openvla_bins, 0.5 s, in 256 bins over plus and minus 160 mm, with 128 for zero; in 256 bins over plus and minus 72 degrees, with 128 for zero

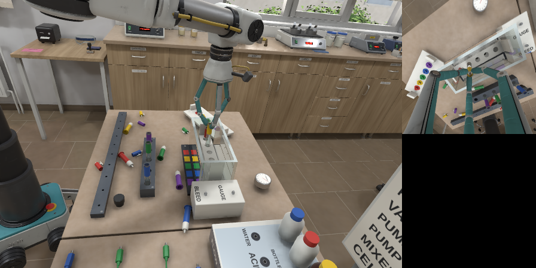R 31 -33 732, -10 83 55, -78 28 -56, 10, tips 0 -9 199, 11 7 199, -11 7 199. Base. Camera 526, 10 -83 -55

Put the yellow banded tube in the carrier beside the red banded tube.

128 136 134 128 128 128 0 128 128 128 128 128 128 128 128 128 128 128 128
